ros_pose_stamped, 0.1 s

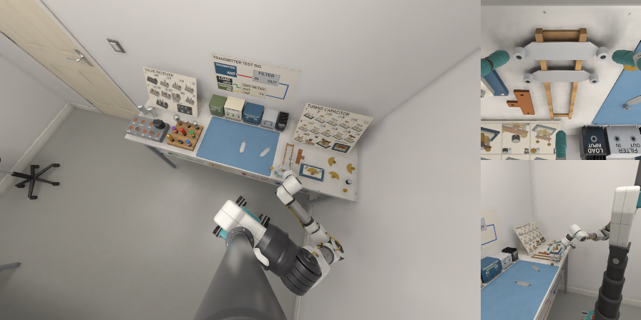R 485 -15 45, 53 21 -82, 7 96 29, 139, tips 0 -76 200, 66 38 200, -66 38 200. Base. Camera 22 28 1104, 29 22 -93, 61 -79 0
pose: {position: {x: 0.4852, y: -0.0149, z: 0.0446}, orientation: {x: 0.072, y: 0.951, z: 0.130, w: 0.270}}
gripper: {position: 0.1385}
thumb: {thumb_x: 0.0000, thumb_y: -0.0756, thumb_z: 0.1997}
index: {index_x: 0.0657, index_y: 0.0376, index_z: 0.1997}
middle: {middle_x: -0.0655, middle_y: 0.0379, middle_z: 0.1996}
base: {forward: 0.0000, left: 0.0000, turn_left: 0.000}

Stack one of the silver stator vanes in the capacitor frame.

pose: {position: {x: 0.4857, y: -0.0153, z: 0.0380}, orientation: {x: 0.072, y: 0.951, z: 0.130, w: 0.271}}
gripper: {position: 0.1387}
thumb: {thumb_x: 0.0000, thumb_y: -0.0754, thumb_z: 0.1997}
index: {index_x: 0.0660, index_y: 0.0377, index_z: 0.1997}
middle: {middle_x: -0.0657, middle_y: 0.0375, middle_z: 0.1995}
